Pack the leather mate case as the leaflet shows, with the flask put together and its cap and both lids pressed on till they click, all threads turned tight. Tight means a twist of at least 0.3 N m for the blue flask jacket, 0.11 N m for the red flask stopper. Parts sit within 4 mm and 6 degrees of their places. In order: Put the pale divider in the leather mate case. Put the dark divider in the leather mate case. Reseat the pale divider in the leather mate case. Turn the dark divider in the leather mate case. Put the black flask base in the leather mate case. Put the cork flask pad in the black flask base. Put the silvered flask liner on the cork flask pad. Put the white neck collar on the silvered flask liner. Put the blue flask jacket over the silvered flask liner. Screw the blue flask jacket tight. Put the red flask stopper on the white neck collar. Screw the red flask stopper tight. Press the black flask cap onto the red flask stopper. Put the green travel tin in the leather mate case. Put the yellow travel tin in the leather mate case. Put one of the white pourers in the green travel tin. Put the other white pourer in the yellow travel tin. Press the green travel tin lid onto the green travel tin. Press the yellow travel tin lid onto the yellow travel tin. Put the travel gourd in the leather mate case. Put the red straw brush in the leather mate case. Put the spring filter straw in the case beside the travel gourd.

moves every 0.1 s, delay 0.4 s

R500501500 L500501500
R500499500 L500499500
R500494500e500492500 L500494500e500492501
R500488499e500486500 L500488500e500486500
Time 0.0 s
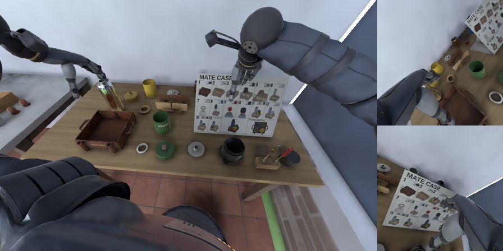C550 R543567351500600500540500592096t515488623i521606624m504606625r487607622l472604602e598541283 L415563349500600500460500408096t515512623i521394624m504394625r487393622l472396602e373569278 E524550

R500483499e500480500 L500483499e500480500
R500478499e500477500 L500478499e500477502
R500473500e499474500 L501473500e500474505
R500477500e499477500 L501477500e500477503
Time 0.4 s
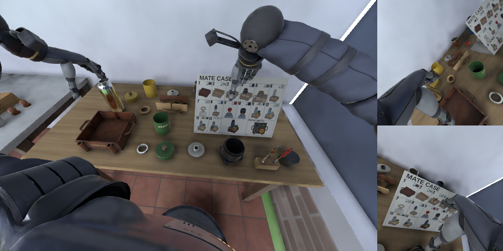C550 R543566351500600500540500592096t515488623i521606624m504606625r487607622l472604602e598541283 L415562349500600500460500408096t515512623i521394624m504394625r487393622l472396602e373570278 E524550

R501481500e500479500 L500482500e500480501
R501482500e500479500 L500482500e500480500
R500479500e500477500 L500479499e500477501
R500480500e500477500 L500479499e500477501
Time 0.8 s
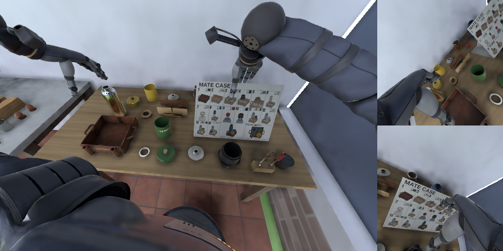C550 R543565351500600500540500592096t515488623i521606624m504606625r487607622l472604602e597541283 L415561349500600500460500408096t515512623i521394624m504394625r487393622l472396602e373569279 E524550

R500480500e500478500 L500481500e500478501
R500482500e500479500 L500482500e500479500
R500480500e500478500 L500480500e500478501
R500480499e500478500 L500480500e500478501
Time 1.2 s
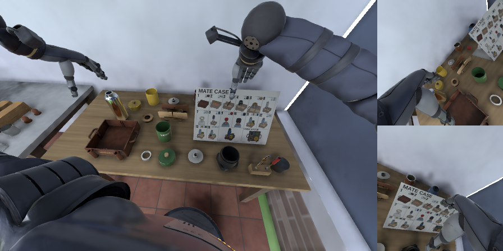C550 R543565351500600500540500592096t515488623i521606624m504606625r487607622l472604602e597541283 L415561349500600500460500408096t515512623i521394624m504394625r487393622l472396602e373570279 E524550

R500480499e500478500 L501480500e500478501
R500482500e500479500 L501481499e500478500
R501485500e501481500 L500485500e500480498
R501491500e501487500 L500491500e500487499
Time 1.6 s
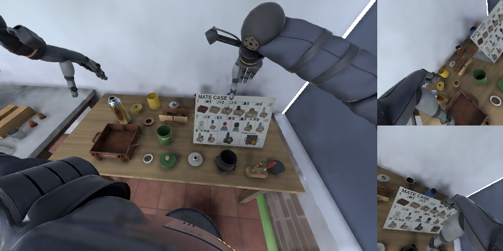C550 R543565351500600500540500592096t515488623i521606624m504606625r487607622l472604602e597541283 L415561349500600500460500408096t515512623i521394624m504394625r487393622l472396602e373570279 E524550

R500497500 Le499494498
hold
hold
hold
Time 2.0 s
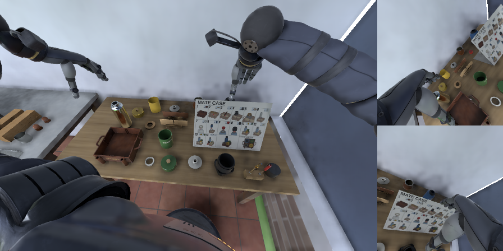C550 R543567351500600500540500592096t515488623i521606624m504606625r487607622l472604602e598541283 L415563349500600500460500408096t515512623i521394624m504394625r487393622l472396602e373569278 E524550

hold
B500500501
B498500506
B495500516
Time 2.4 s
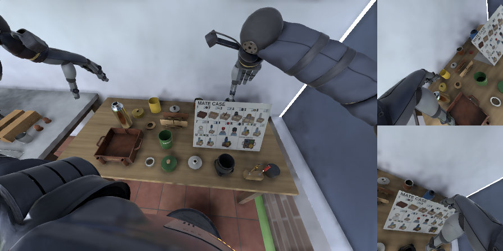C550 R543567351500600500540500592096t515488623i521606624m504606625r487607622l472604602e598541283 L415563349500600500460500408096t515512623i521394624m504394625r487393622l472396602e373569278 E524550

B491500528
R497500498 L497501498 B488500539
L496501497 B485499549
B483499557
B480499563
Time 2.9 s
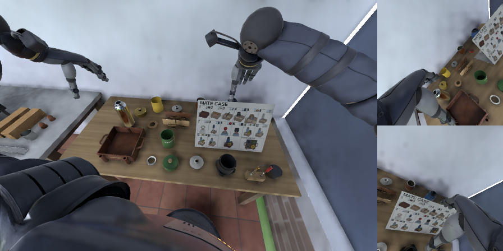C550 R543567351499600500540500592096t515488623i521606624m504606625r487607622l472604602e598540282 L415563349500600500460500408096t515512623i521394624m504394625r487393622l472396602e373569279 E524550

B478499568
R500500499 B477498574
L499500498 B477498577
B476498577
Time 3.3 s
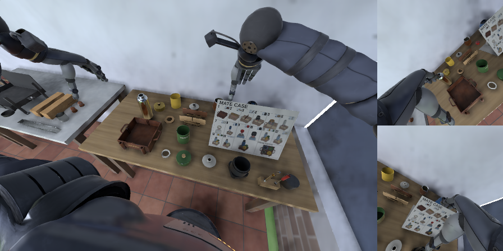C550 R543567351500600500540500592096t515488623i521606624m504606625r487607622l472604602e600541281 L415563349500600500460500408096t515512623i521394624m504394625r487393622l472396602e375569281 E524550

B476498576
R501501499 B476498576
B477498572
B479498567
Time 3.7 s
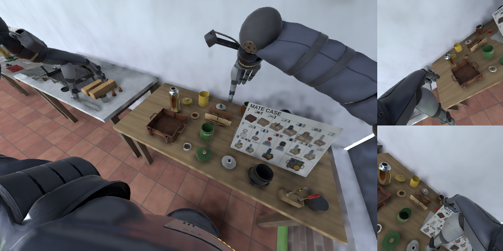C550 R543567351500600500540500592096t515488623i521606624m504606625r487607622l472604602e598540283 L415563349500600500460500408096t515512623i521394624m504394625r487393622l472396602e374569277 E524550

B481499560
B483499553
L503500501 B486499545
R503501500 B489499536
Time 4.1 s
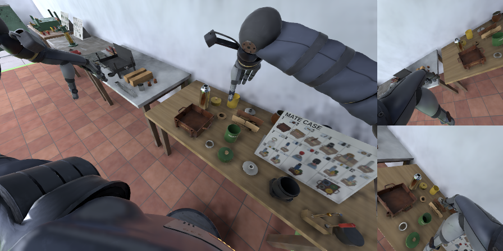C550 R543566351500600500540500592096t515488623i521606624m504606625r487607622l472604602e598540283 L415563349500600500460500408096t515512623i521394624m504394625r487393622l472396602e374569278 E524550

L502501501 B493499525
B496499514
R503502501 L503501502 B501499508
B510500513
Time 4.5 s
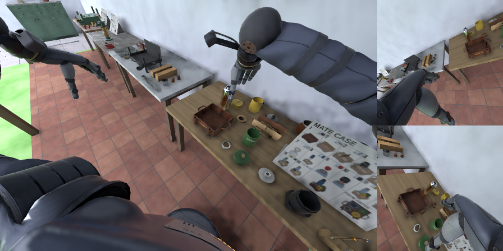C550 R543566351500600500540500592096t515488623i521606624m504606625r487607622l472604602e598541283 L415563349500600500460500408096t515512623i521394624m504394625r487393622l472396602e374569278 E524550

B523500529
R499502503 L500503502 B535501546
R498503505 L498504504 B545502560
B552503568
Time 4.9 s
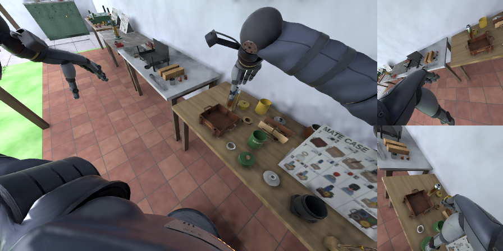C550 R543566351500600500540500592096t515488623i521606624m504606625r487607622l472604602e598541283 L415563349500600500460500408096t515512623i521394624m504394625r487393622l472396602e374569278 E524550

B556503571
R499501500 B555504571
B551503567
B544503556
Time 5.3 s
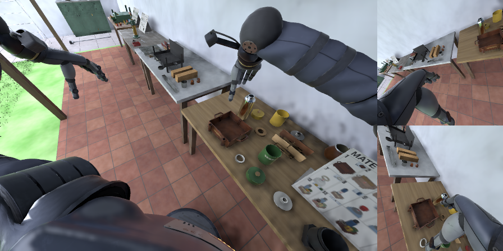C550 R543566351500600500540500592096t515488623i521606624m504606625r487607622l472604602e597540283 L415563349500600500460500408096t515512623i521394624m504394625r487393622l472396602e373569278 E524550

R499500498 B535502543
B522501529
R501499496 L501499497 B510501510
R502499494 L502499496 B508501491
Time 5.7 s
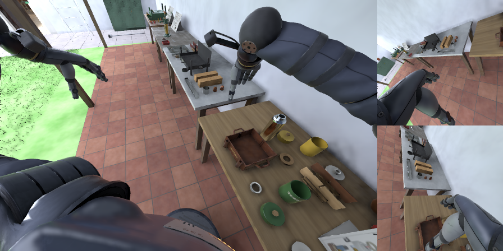C550 R543567351500600500540501592096t515488623i521606624m504606625r487607622l472604602e597540278 L415563349500600500460500408096t515512623i521394624m504394625r487393622l472396602e373569277 E524550

B518500471
R504502501 B530500454
L506503509 B540499443
B544498437
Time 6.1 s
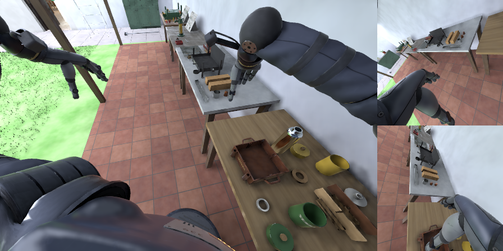C550 R543567350500600499540501592096t515488623i521606624m504606625r487607622l472604602e597540282 L415563349500600500460500408096t515512623i521394624m504394625r487393622l472396602e373569277 E524550

R503502501 B544498437
B539499445
B530499458
B517500473
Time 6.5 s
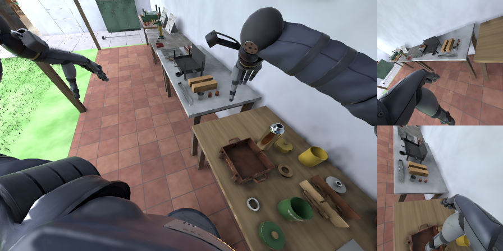C550 R544567350500600500540500592096t515488623i521606624m504606625r487607622l472604602e596540283 L415563349500600500460500408096t515512623i521394624m504394625r487393622l472396602e371569272 E524550

R496499498 L497501497
R495499498 L495501496
hold
L499500498
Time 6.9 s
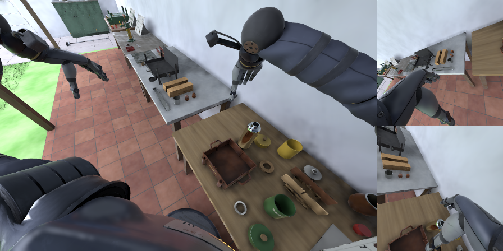C550 R543567350499600500540501592096t515488623i521606624m504606625r487607622l472604602e596540282 L415563349500600500460500408096t515512623i521394624m504394625r487393622l472396602e371569275 E524550

hold
hold
hold
hold
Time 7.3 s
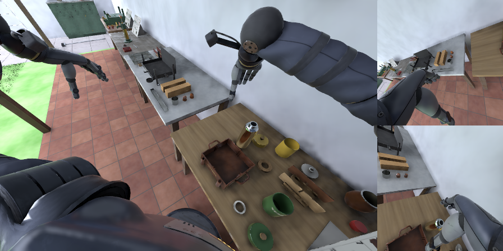C550 R543566351500600500540500592096t515488623i521606624m504606625r487607622l472604602e598540283 L415563349500600500460500408096t515512623i521394624m504394625r487393622l472396602e374569279 E524550

hold
hold
Ri501500500m501500500r500484501l500495502
Ri502500500r500456492l502471507
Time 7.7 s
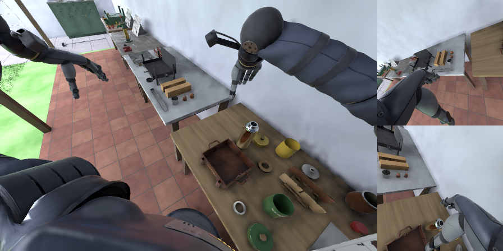C550 R543567351500600500540500592096t515488623i521606624m504606625r487607622l472604602e598540283 L415563349500600500460500408096t515512623i521394624m504394625r487393622l472396602e373569278 E524550

Ri502500500m502500500r502439465l506443491
Rr503455448l507443463
Rl504470455
Rl500494469
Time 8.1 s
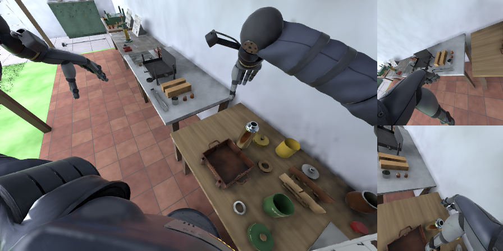C550 R543567351500600500540500592096t515488623i522605624m505606625r487595623l472600605e598540283 L415563349500600500460500408096t515512623i521394624m504394625r487393622l472396602e373569278 E524550

Rl500502489
Rr500501496l501501496
R499502500500500501500
R497504499500501504500r500500498
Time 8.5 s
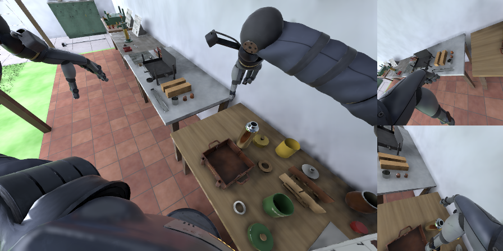C550 R543566351500600500540500592096t515488623i523606624m506606625r490539570l478538564e598540283 L415563349500600500460500408096t515512623i521394624m504394625r487393622l472396602e373569278 E524550

R494507499499501508500r500500499
R491511499498502513500e505508498
R488513499498504519500e507510497
R484514497497505524500e510514495
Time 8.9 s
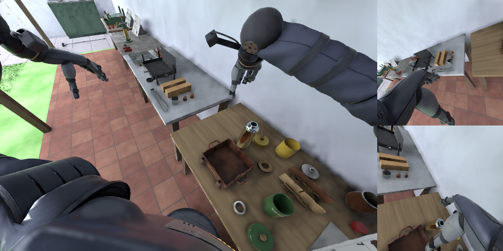C550 R543567351497600500541501591096t515488623i523606624m506606625r490540567l479539560e598541283 L415563349500600500460500408096t515512623i521394624m504394625r487393622l472396602e373569278 E524550

R481514496495507528500e511519494
R479512495493509533500e513524492
R478509494491512538500e515527489
R480504494488515542500e515529487
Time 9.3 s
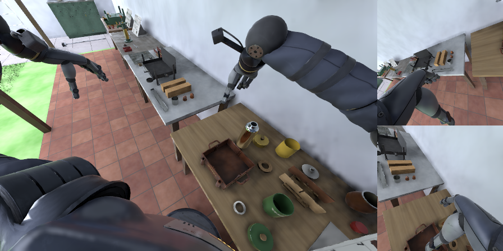C550 R537571350475597498543513589096t515488623i523606624m506606625r490540566l479539560e600545282 L415563349500600500460500408096t515512623i521394624m504394625r487393622l472396602e373569278 E524550

R483497495485517545500e515530485
R488491496482520548500e515531482
R496486498477522551500e515535478
R507482502473523554500e514535475
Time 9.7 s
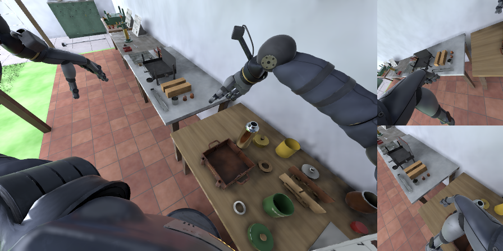C550 R526574348429571495541546579096t515488623i523606624m506606625r490540566l479539560e606555279 L415563349500600500460500408096t515512623i521394624m504394625r487393622l472396602e373569278 E524550

R520481506470524556500e514535471
R534482509466524558500e513534468
R548488512463524559500e512532465
R560497513462524561500e511530462
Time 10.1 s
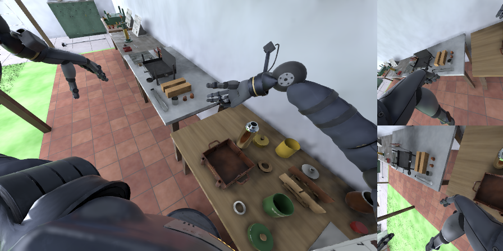C550 R521567347401504512510587548096t515488623i523606624m506606625r490540566l479539560e612569271 L415563349500600500460500408096t515512623i521394624m504394625r487393622l472396602e373569278 E524550

R571508513461523563500
R579520509462522564500
R583532504463522564500
R584544497465523564500
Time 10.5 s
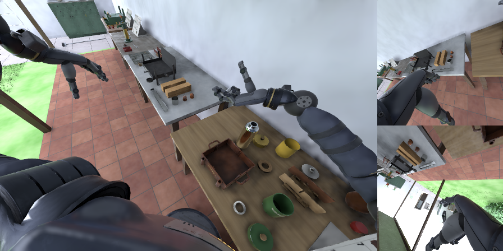C550 R539557354440448560440580509096t515488623i523606624m506606625r490540566l479539560e618584257 L415563349500600500460500408096t515512623i521394624m504394625r487393622l472396602e373569278 E524550

R582554488468524563500
R577562479472525562500e503510456
R570566471475527560500e502506458
R562567463478528556500e502501461
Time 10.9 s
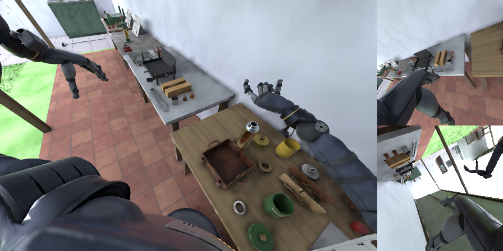C550 R577568358513473595401500513096t515488623i523606624m506606625r490540566l479539560e622594238 L415563349500600500460500408096t515512623i521394624m504394625r487393622l472396602e373569278 E524550

R555568457479530550500e503496464
R548567452481532543500e504492468
R541563448482532536500e504490472
R534557445483531531500e504489475
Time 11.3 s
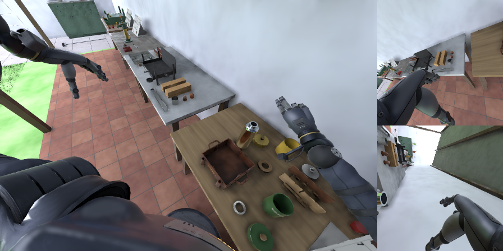C550 R611598347542542580448438559096t515488623i523606624m506606625r490540566l479539560e623598219 L415563349500600500460500408096t515512623i521394624m504394625r487393622l472396602e373569278 E524550

R526550444484530527500e503489478
R520543446485529523500e503489482
R515536449487526519500e503489485
R510529453488523515500e502490487
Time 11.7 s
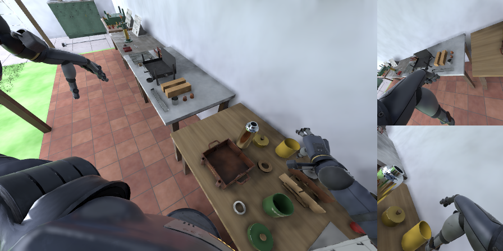C550 R631628324531584544522448583096t515488623i523606624m506606625r490540566l479539560e625596204 L415563349500600500460500408096t515512623i521394624m504394625r487393622l472396602e373569278 E524550

R507523459489520511500e502491490
R505518465491517509500
R503514472493514507500
R502509480495510504500
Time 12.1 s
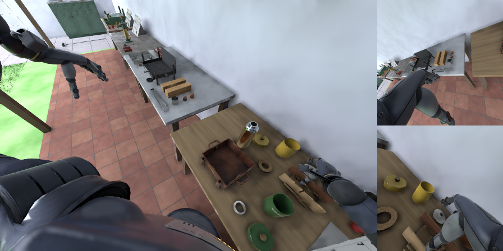C550 R638646299512598516568480571096t515488623i523606624m506606625r490540566l479539560e626591195 L415563349500600500460500408096t515512623i521394624m504394625r487393622l472396602e373569278 E524550

R501506487496506502500
hold
hold
R500501500
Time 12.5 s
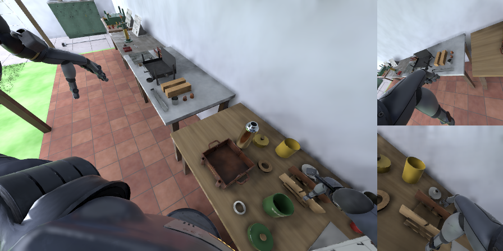C550 R640653285501600503585497553096t515488623i523606624m506606625r490540566l479539560e626588191 L415563349500600500460500408096t515512623i521394624m504394625r487393622l472396602e373569278 E524550

hold
Rt500505501i500492501m500495500
Rt500512501i500485501m500488500
Rt500512501i500486500m500488500
Rt500513500i501489500m500488500
Rt500512500i501488500m500488500
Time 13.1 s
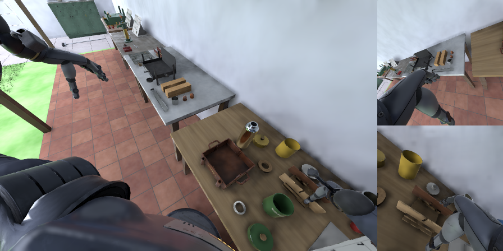C550 R640654282500600500586500550096t515488623i523606624m506606625r490540566l479539560e626587191 L415563349500600500460500408096t515512623i521394624m504394625r487393622l472396602e373569278 E524550

Rt500512500i500488500m500488500
Rt500512500i500488500m500488500
Rt500511500i500488500m500488500
Rt500510500i500488500m500488500
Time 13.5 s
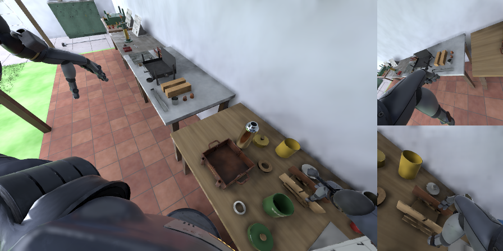C550 R640654282500600500586500550070t515504624i524587625m506590625r490540566l479539560e626587191 L415563349500600500460500408096t515512623i521394624m504394625r487393622l472396602e373569278 E524550

Rt500509500i500495500m500488500
Rt500509500i500496500m500495500
Rt500503500m500496500
Rt500504500
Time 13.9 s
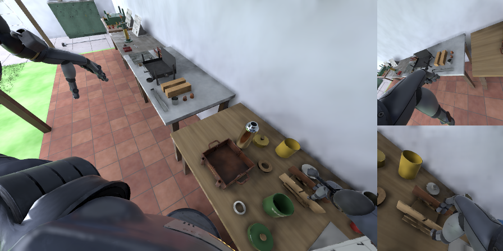C550 R640654282500600500586500550042t515517624i524572625m506576625r490540566l479539560e626587191 L415563349500600500460500408096t515512623i521394624m504394625r487393622l472396602e373569278 E524550

Rt500504499i499497499m500496499r500500499l500500499
Rt500501500i500499500m500499500r500500499l500499500
Rt500501500r499500500
Ri500501500r500500501
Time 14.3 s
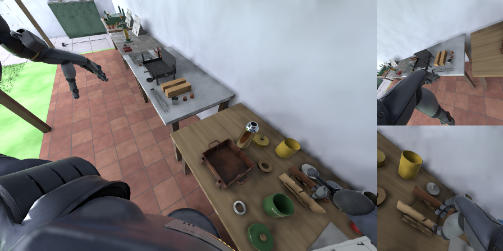C550 R640654282500600500586500550023t515527625i524565626m506566626r490540566l479539560e626587191 L415563349500600500460500408096t515512623i521394624m504394625r487393622l472396602e373569278 E524550

hold
hold
Rl500501500
hold
R500502500
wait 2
R500503500
R500509500
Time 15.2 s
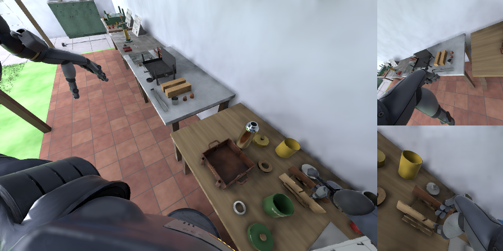C550 R640654282500600500586500550019t515530624i523564625m506564625r490540567l479539560e626587191 L415563349500600500460500408096t515512623i521394624m504394625r487393622l472396602e373569278 E524550

R500517500500500501500
R500523500
R500525500
R500520500
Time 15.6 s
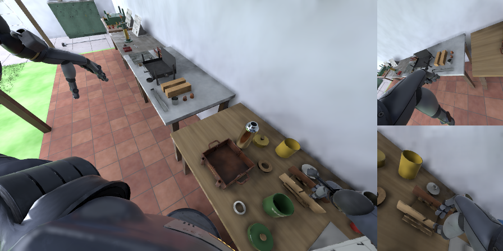C550 R640655282500600500586500550019t515530624i523564625m506564625r490540567l479539560e626588191 L415563349500600500460500408096t515512623i521394624m504394625r487393622l472396602e373569278 E524550

R500514500
R500508500
hold
hold
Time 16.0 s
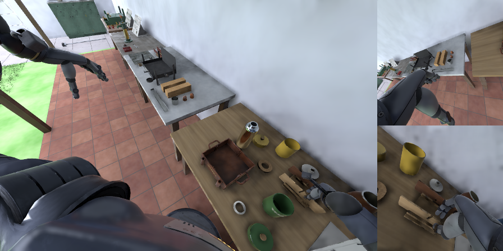C550 R640663282499600500586501550019t515530624i523564625m506564625r490540567l479539560e624593192 L415563349500600500460500408096t515512623i521394624m504394625r487393622l472396602e373569278 E524550

Rt500504500i500497500m500495500
Rt500505500i500496500
Rt500505500i500496500m500494500
Rt500504500i500496500m500494500
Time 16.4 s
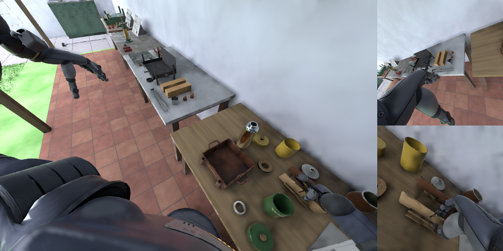C550 R640667282499600500586500550019t515530624i523564625m506564625r490540567l479539560e623595192 L415563349500600500460500408096t515512623i521394624m504394625r487393622l472396602e373569278 E524550

Rt500504500i500496500m500494500
Rt500504500i500496500m500494499
Rt500505500i500496500m500499499
Rt500500499i500496500
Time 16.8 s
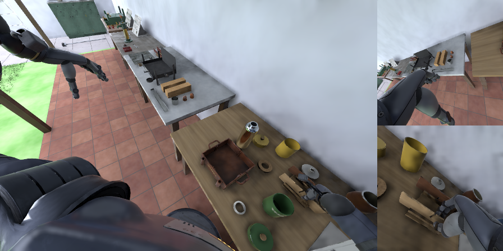C550 R640667282499600500586500550009t515535624i523560625m506558626r490540567l479539560e623595192 L415563349500600500460500408096t515512623i521394624m504394625r487393622l472396602e373569278 E524550

Rt500499499i500495500
Rt500506498i500499499m500497499r500500499
Rt501512497i499498498m500495498r500500497l500500498
Rt501516496i499497498m500494498l501500497
